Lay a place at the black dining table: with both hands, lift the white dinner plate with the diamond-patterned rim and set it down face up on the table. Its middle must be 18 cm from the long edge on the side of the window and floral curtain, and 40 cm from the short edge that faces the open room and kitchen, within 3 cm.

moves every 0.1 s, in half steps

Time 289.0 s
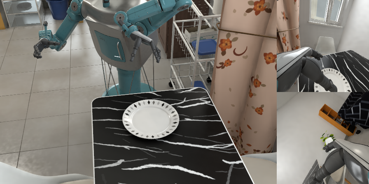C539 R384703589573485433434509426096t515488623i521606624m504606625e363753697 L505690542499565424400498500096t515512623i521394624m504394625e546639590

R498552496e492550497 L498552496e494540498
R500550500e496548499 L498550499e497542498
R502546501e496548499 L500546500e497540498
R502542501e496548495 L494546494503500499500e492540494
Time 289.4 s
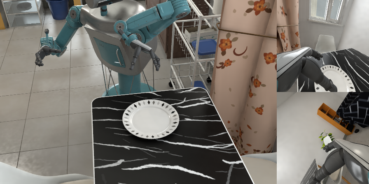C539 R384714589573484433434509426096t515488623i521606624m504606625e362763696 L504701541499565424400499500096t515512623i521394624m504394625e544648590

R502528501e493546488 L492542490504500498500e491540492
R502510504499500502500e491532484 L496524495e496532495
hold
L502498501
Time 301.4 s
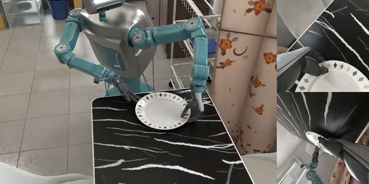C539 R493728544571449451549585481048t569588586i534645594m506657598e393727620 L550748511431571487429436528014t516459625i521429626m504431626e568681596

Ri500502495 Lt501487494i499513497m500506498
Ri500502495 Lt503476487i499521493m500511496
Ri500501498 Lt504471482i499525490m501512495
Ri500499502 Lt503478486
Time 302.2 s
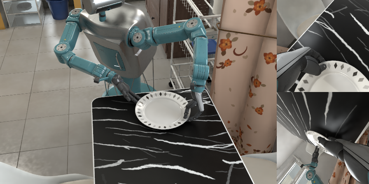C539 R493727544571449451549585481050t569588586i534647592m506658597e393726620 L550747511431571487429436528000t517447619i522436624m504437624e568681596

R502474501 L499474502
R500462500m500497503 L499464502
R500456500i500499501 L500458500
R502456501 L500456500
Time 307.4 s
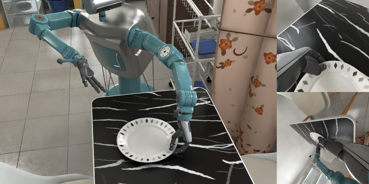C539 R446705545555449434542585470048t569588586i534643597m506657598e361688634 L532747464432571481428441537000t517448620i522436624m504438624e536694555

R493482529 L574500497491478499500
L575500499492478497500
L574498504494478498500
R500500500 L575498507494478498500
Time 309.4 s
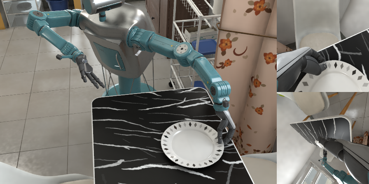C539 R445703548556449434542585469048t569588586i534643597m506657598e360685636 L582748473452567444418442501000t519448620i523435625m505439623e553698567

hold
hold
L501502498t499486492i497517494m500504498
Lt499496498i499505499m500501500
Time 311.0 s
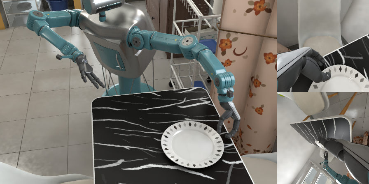C539 R445703548556449434542585469048t569588586i534643597m506657598e360685636 L588740480454566441417445503037t515477624i521425625m504426625e561691577

L497418527481500489500
L492418533477500487500
L488426540477500487500
L484438545479500488500
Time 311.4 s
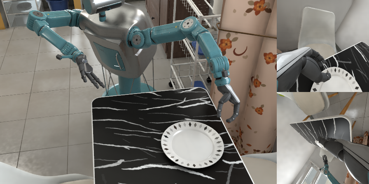C539 R445703548556449434542585469048t569588586i534643597m506657598e360685636 L587723486460560431412454511035t515478624i521428625m504428625e563674592

L487456542484502492500
L489470531489502495500
L493484517
hold
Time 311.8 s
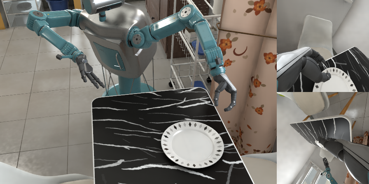C539 R445703548556449434542585469048t569588586i534643597m506657598e360685636 L584715493462555426410459516035t515478624i521428625m504428625e561666601

L500500500500500500500
hold
hold
hold
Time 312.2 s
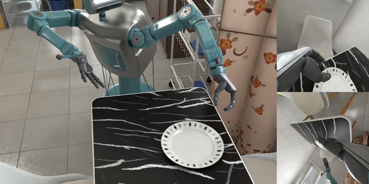C539 R445703548556449434542585469048t569588586i534643597m506657598e360685636 L584715493462555426410459516035t515478624i521428625m504428625e561666602

hold
hold
hold
hold
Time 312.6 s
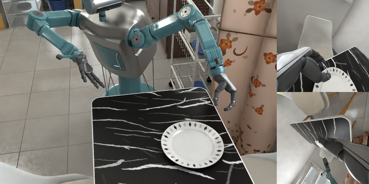C539 R445703548556449434542585469048t569588586i534643597m506657598e360685636 L584715493462555426410459516035t515478624i521428625m504428625e561666602

done
